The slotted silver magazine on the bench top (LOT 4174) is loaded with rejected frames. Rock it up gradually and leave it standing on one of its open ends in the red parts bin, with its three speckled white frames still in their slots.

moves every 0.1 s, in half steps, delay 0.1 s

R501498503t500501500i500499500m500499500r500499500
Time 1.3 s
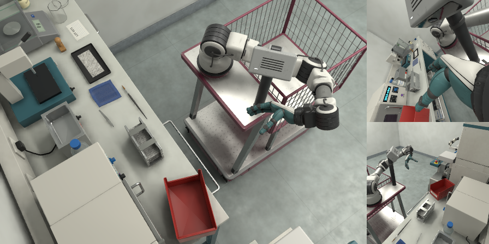C564 R557783388411529465475532591096t515488623i521606624m504606625r487607622e626811460

R500486500501496498500t500503501i500498501r500495500
R501468496501492496500t500514503i500492502m500495500
R502442490505484491500t500508502i500495501m500499500
R500416483509474486500t500514503i500492502m500497501
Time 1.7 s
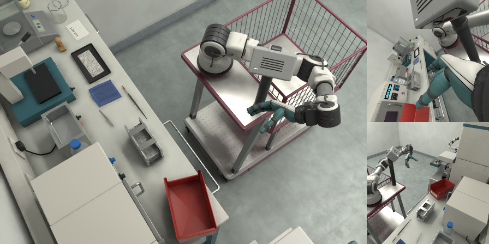C564 R558778387413532462471531591091t515496625i521600626m504603625r487602622e626808460

R499402480510468485500t500495499i500502500m500498500
R496396482510464485500
R491400484512462485500
R488410487512462485500t500496499
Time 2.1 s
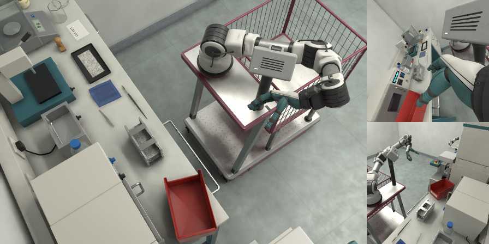C564 R557758382429545446454529584091t515495625i521601626m504601625r487602622e625786462

R482420491512460485500
R478432496512460485500
R470442500511460487500
R463454503511460489500
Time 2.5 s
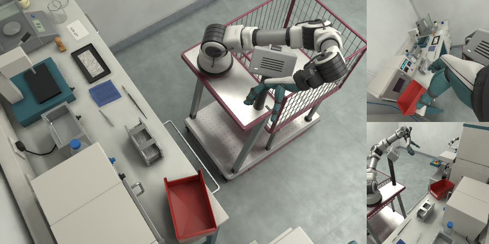C564 R554743379453558433434528570094t515492624i521601626m504601625r487602622e620764468

R454468509510458491500
R446484512510458491500
R433502514511460493500
R418516514510460497500
